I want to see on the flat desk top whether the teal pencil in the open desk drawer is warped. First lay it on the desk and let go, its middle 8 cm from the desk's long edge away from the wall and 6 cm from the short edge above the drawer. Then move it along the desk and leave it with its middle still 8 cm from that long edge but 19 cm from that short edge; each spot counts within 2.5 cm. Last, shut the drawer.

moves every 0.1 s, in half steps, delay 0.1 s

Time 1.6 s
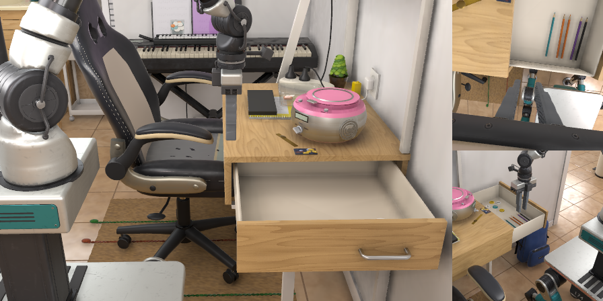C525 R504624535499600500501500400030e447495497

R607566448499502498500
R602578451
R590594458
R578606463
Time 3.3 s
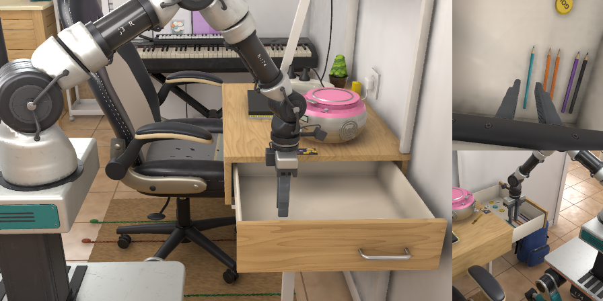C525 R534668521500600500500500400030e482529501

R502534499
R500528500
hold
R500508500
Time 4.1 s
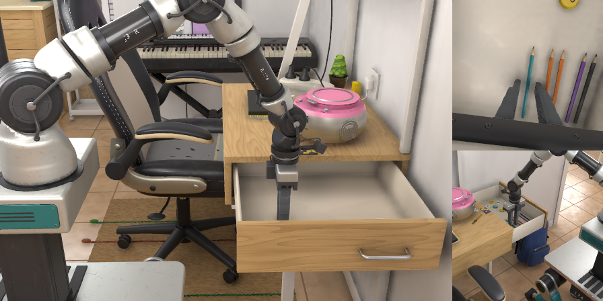C525 R534675521500600500500500400022e484534501

hold
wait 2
R500480500
R500458500
R500424500
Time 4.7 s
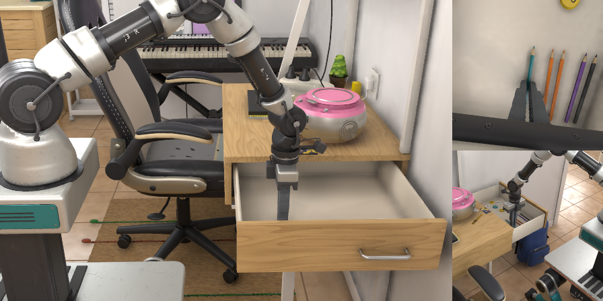C525 R534675521500600500501500400006e484534501

R499400502
R498380506
R494372513
R491374527
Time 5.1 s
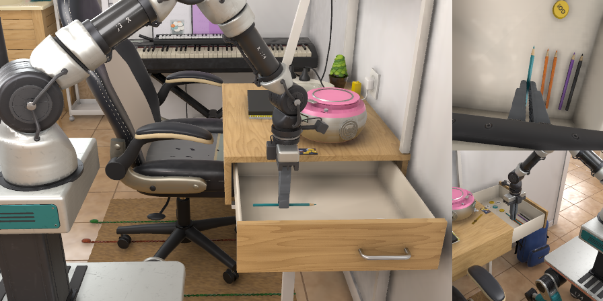C525 R534660521501600500501500400006e479523499

R485380541
R477396564
R470412583
R465438602
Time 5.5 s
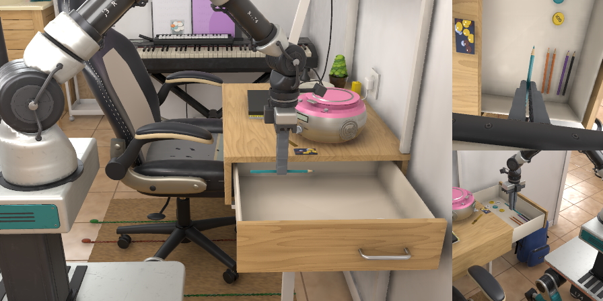C525 R532640527501600500501500400006e470512499

R460462613
R457482621
R457496623502498501500
R457508623
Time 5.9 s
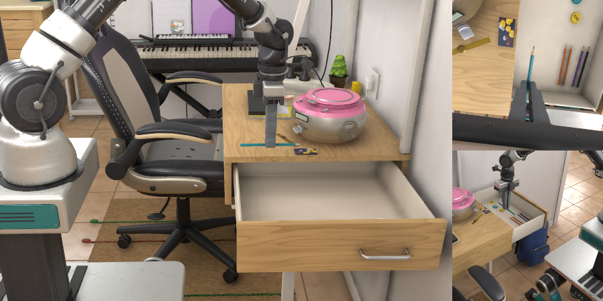C525 R525631545500600499501499400006e464511506

R459522615502498501500
R468538589
R481546557
R493536527
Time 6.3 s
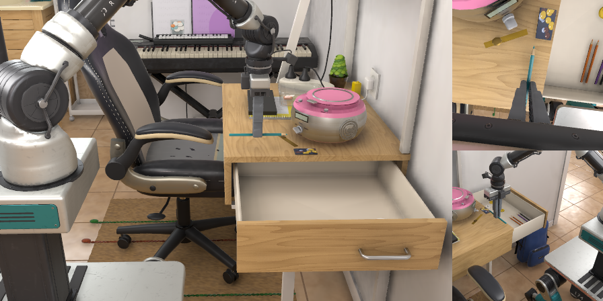C525 R518634564500600500502500400006e462516516

hold
hold
hold
R500500500
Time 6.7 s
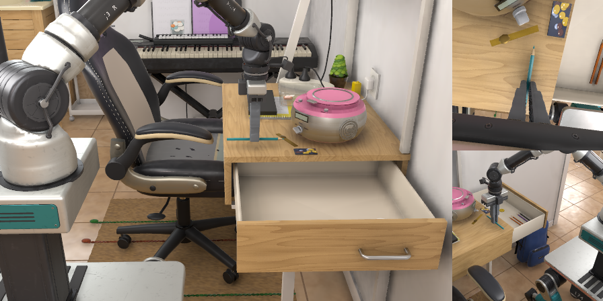C525 R517638568500600500502500400006e463520518

hold
R500506500
R500518500
R500524500
R500524500
R500516500
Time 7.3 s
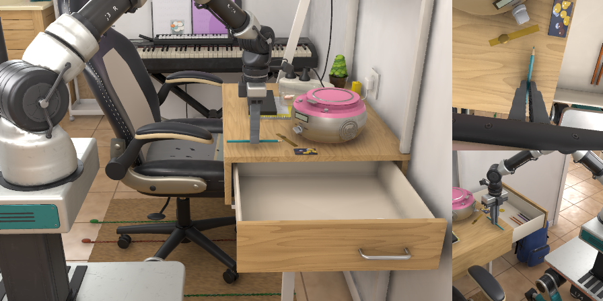C525 R518641568500600500502500400006e463521519

R500510500
hold
hold
hold
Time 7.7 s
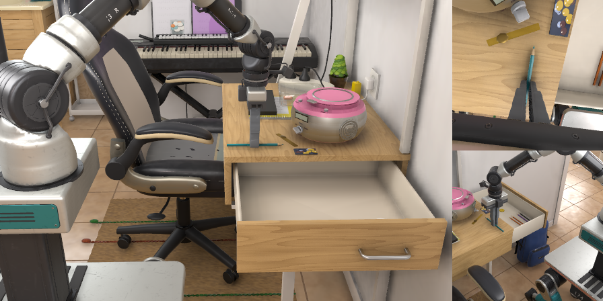C525 R518643568500600500502500400006e464522519

R500500500500500500524
hold
hold
hold
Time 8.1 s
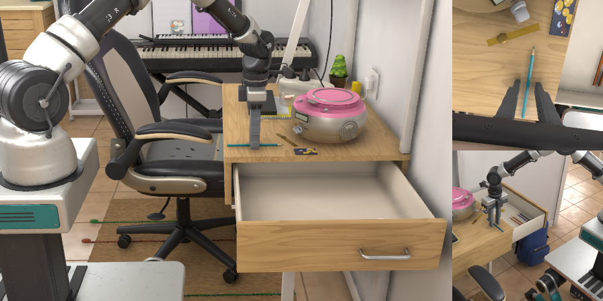C525 R518643568500600500502500400030e464522519

R500496500
R500478500
R500458500
R500444500
R500444500
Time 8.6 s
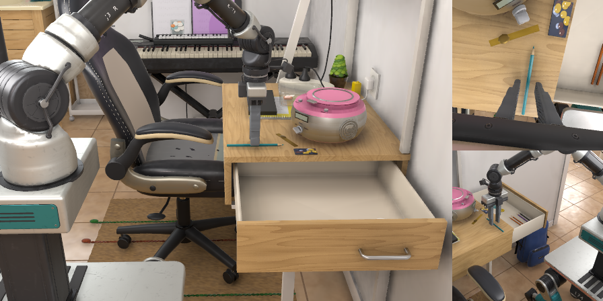C525 R517639568500600500502500400030e463520518

R500460500
hold
hold
hold
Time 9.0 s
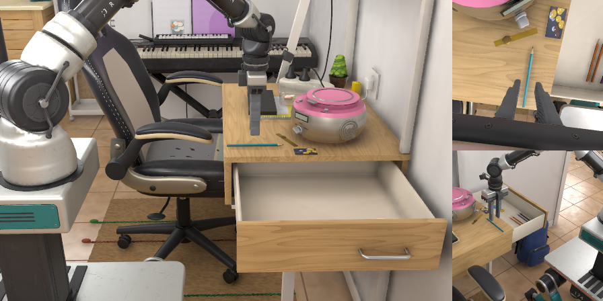C525 R517632568500600500502500400030e461517517

hold
R500518500
R500534500
R500548500
R502548501
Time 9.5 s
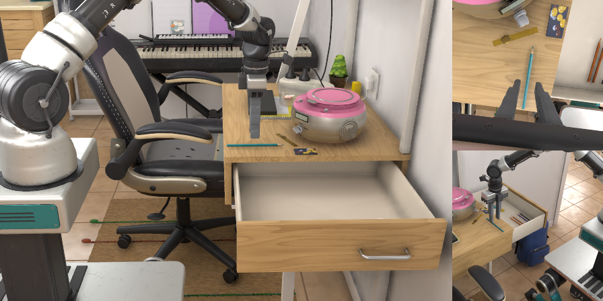C525 R517636568500600500502500400030e462518517

R500542500
R500532500
R500518500
hold
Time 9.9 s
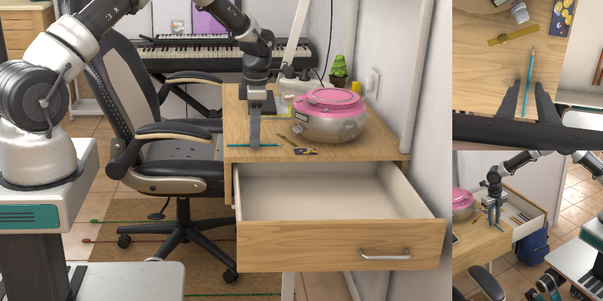C525 R518642568500600500502500400030e464521519

hold
R500500500500500500470
hold
hold
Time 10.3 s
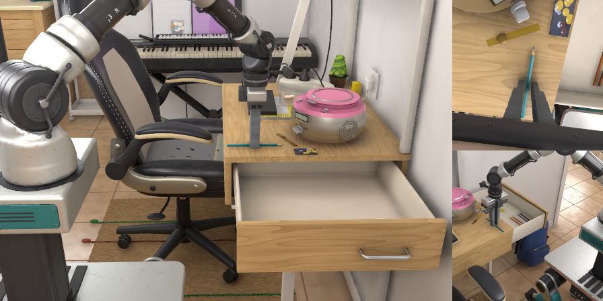C525 R518643568500600500502500400007e464522519

hold
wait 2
R501482511
R500466525
R498464553
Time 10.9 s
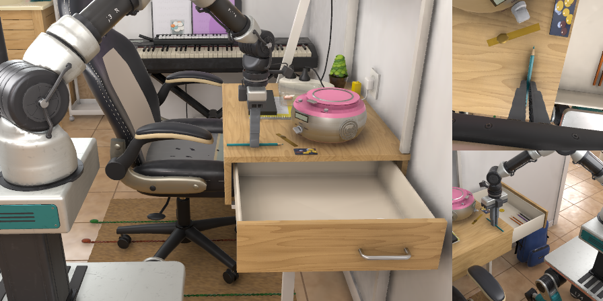C525 R518642568500600500502500400006e464522519

R496478576
R496492594
R497498598
R496500600
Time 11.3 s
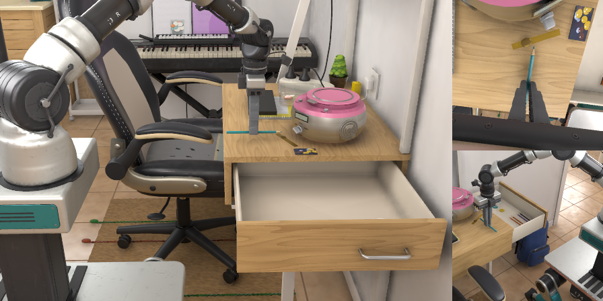C525 R517638581500600500502500400006e463526524

R497504598
R498516584
R497526565
R500530539
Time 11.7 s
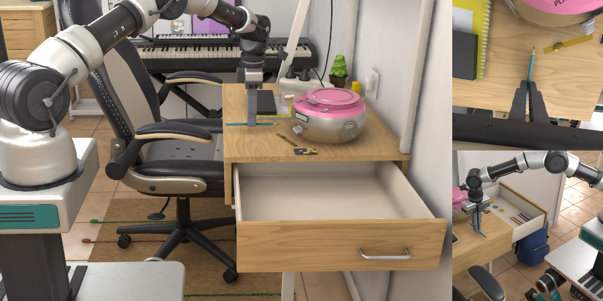C525 R517639596500600500502500400006e463538532

R501524521
R500514508
hold
hold
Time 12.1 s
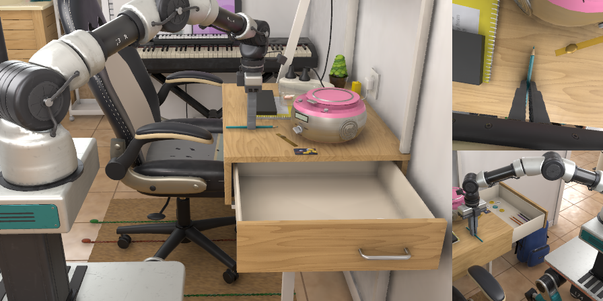C525 R517643600500600500502500400006e464546535

hold
R500500500500500500524
hold
hold
hold
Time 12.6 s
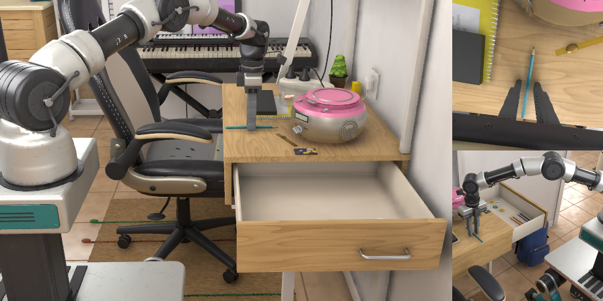C525 R516643600500600500502500400030e464545535

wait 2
R501472496
R501446488
R503432451
R503444412
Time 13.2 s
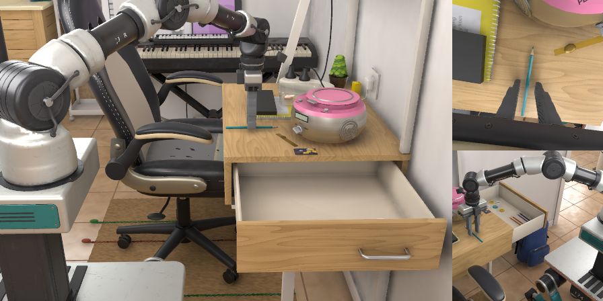C525 R517639600500600500502500400030e463543534

R504466377500500500500
R504484362502500501500
R503496356506500502500
R507500357510500501500
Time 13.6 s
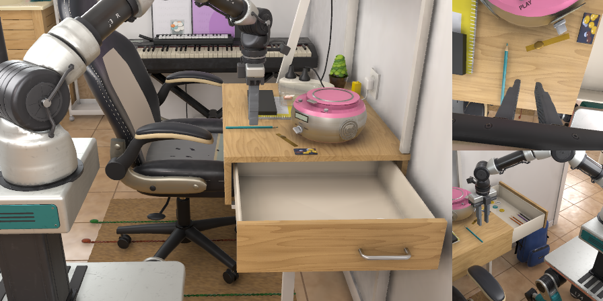C525 R517632583500600501502501400030e462525524

R513500359512500501500
R519500360514500502496
R527500360516500502500
R533500362518500501494
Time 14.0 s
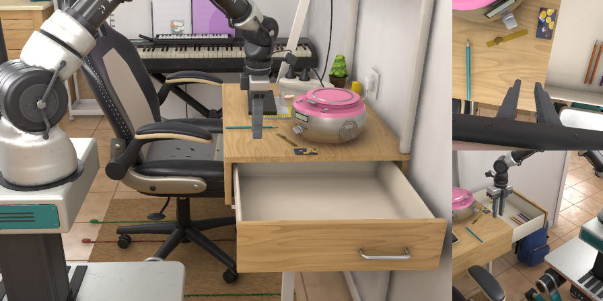C525 R519632559500600508502508400026e463511508

R538500365518500501500
R541502368520500501493
R545500369520500501500
R548502368520500501496
